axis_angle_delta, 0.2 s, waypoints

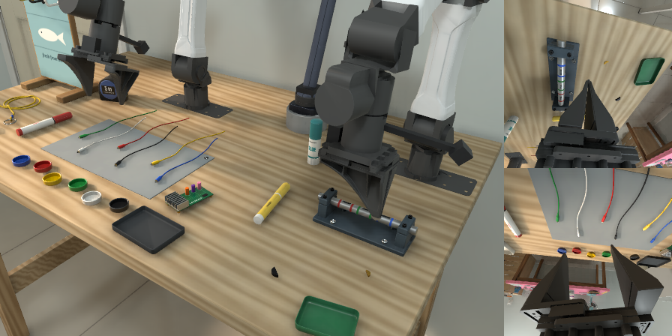R 333 -308 916, 39 0 -92, -30 94 -13, 75. L 347 308 882, 11 0 -99, 99 -2 11, 3. Camera 906 470 1281, -71 -49 -51, -57 82 0

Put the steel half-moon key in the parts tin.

left position: 3.8 0.1 0.2; rotation: 0.02 -1.00 0.05 5.4; gripper: 0.0
